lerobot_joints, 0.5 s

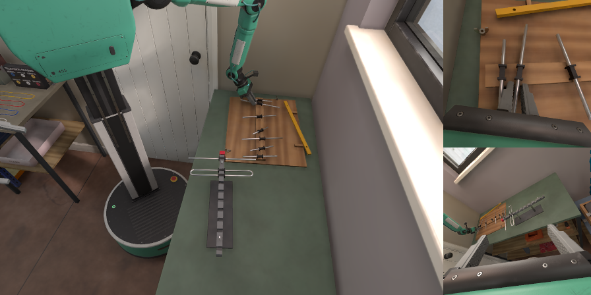R joints -16 37 23 142 -86 78 -10, 363 -233 471, 33 82 -47, 74 -53 -40, 110. L joints -8 78 -94 82 -53 -48 7, 68 710 35, 44 39 -81, 67 -74 0, 14. Torso joints 929. Base. Camera 911 -9 908, -56 34 -76, 51 86 1
{"right_j1.pos": -15.9, "right_j2.pos": 36.9, "right_j3.pos": 23.1, "right_j4.pos": 142.1, "right_j5.pos": -85.9, "right_j6.pos": 78.3, "right_j7.pos": -10.2, "right_grip.pos": 100, "left_j1.pos": -8.4, "left_j2.pos": 77.9, "left_j3.pos": -93.8, "left_j4.pos": 82.3, "left_j5.pos": -52.8, "left_j6.pos": -48.0, "left_j7.pos": 6.7, "left_grip.pos": 13, "t1.pos": 928.8, "forward.pos": 0.0, "left.pos": 0.0, "turn_left.pos": 0.0}

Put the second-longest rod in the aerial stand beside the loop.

{"right_j1.pos": -16.0, "right_j2.pos": 36.8, "right_j3.pos": 23.1, "right_j4.pos": 142.1, "right_j5.pos": -85.9, "right_j6.pos": 78.3, "right_j7.pos": -10.3, "right_grip.pos": 100, "left_j1.pos": -8.5, "left_j2.pos": 79.3, "left_j3.pos": -93.7, "left_j4.pos": 84.1, "left_j5.pos": -52.6, "left_j6.pos": -48.2, "left_j7.pos": 6.3, "left_grip.pos": 0, "t1.pos": 928.9, "forward.pos": 0.0, "left.pos": 0.0, "turn_left.pos": 0.0}
